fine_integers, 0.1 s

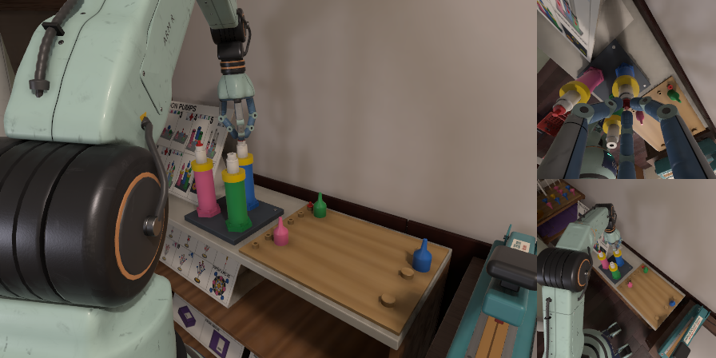R 392 445 227, 1 -3 -100, 54 -84 3, 12, tips 0 -14 147, 12 8 147, -12 8 147. Base. Camera -22 -268 448, 52 75 -40, 81 -59 -5
39195,44454,22657,29865,8796,104,1240,0,-1436,14676,1186,758,14718,-1193,764,14704,0,0,0

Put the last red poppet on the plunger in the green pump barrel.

39196,44455,22755,29865,8795,104,1524,0,-1486,14680,1406,861,14714,-1278,798,14714,-14,-10,0
